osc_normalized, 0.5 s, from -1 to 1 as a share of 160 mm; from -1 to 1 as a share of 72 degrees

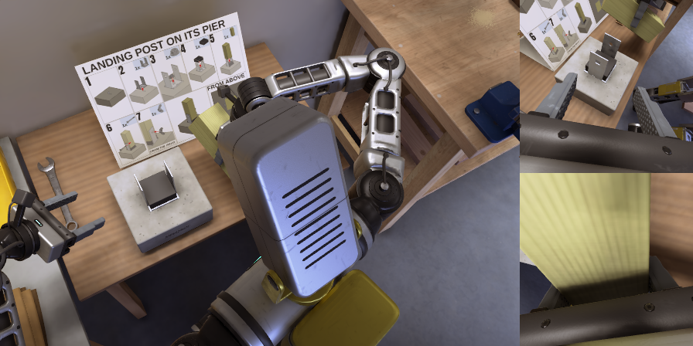R 385 -155 912, 7 25 -97, 10 -97 -24, 70. L 425 195 1041, 8 -82 -57, -100 -9 0, 71. Base. Camera -3 219 1914, 26 -35 -90, -69 -72 7

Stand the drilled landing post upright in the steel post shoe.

[0.067, 0.182, 0.325, 0.119, -0.193, 0.162, -0.08, 0.000, 0.000, 0.000, 0.000, 0.000, 0.000, -0.29, 0.000, 0.000, 0.000]
